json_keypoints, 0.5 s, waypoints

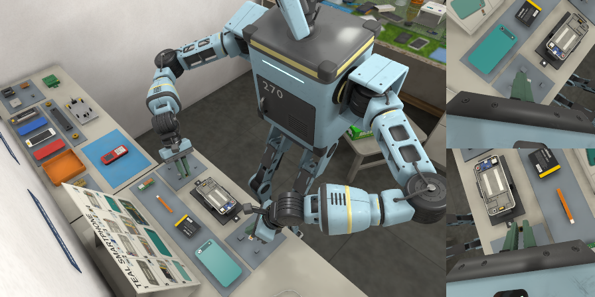R 475 -121 920, 8 51 -86, 99 -15 1, 11. L 478 214 954, 25 -43 -87, -88 -48 -1, 0. Base. Camera 810 514 1845, -42 -51 -75, -74 67 -4
{"right": {"points": [464.7, -182.0, 1022.5, 459.3, -118.4, 919.6, 490.0, -123.1, 919.8]}, "left": {"points": [448.0, 265.8, 1058.2, 469.1, 209.1, 954.1, 486.7, 218.6, 954.4]}, "base": [0.0, 0.0, 0.000]}

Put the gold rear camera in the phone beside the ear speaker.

{"right": {"points": [462.1, -116.5, 1015.6, 449.1, -54.7, 912.6, 477.4, -55.0, 912.8]}, "left": {"points": [447.7, 265.8, 1058.5, 468.8, 209.0, 954.4, 486.4, 218.6, 954.7]}, "base": [-0.1, 0.0, 0.000]}
